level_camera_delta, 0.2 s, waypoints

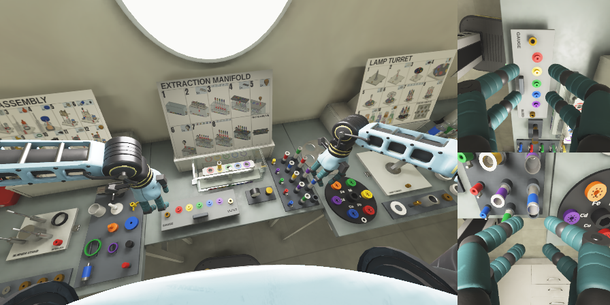R 342 573 283, 4 98 -20, 98 0 19, 22, tips 19 -19 131, 19 19 131, -19 18 131, -19 -19 131. L -211 513 189, 0 100 0, -21 0 98, 31, tips 19 23 131, 19 -23 131, -19 -23 131, -19 23 131. Base. Head -5 55. Camera 718, 0 82 57, 100 0 0

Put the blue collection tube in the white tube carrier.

R500515500500500500501t500499500i500500500m500500500r500500500 L500500500500500500499t500500500i500500500m500500500r500500500 B500500500 E499500
